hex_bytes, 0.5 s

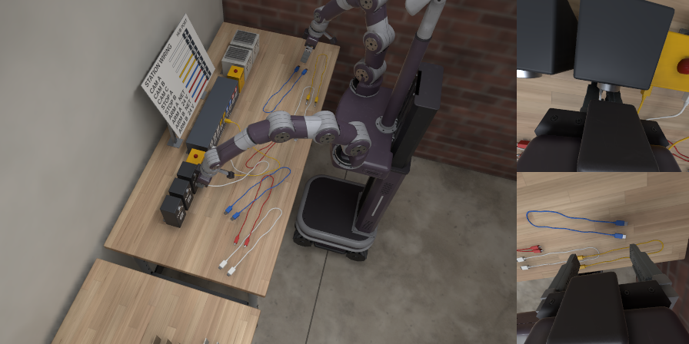R 223 1366 1494, -21 97 7, 29 0 96, 94. L -230 1491 872, -33 94 10, 30 0 96, 17. Base. Camera 1551, 0 85 53, 100 0 0

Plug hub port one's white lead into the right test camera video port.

7F27FE7F77FF8078000007C88057EE7F77DE7FCFFF7FC7FE802
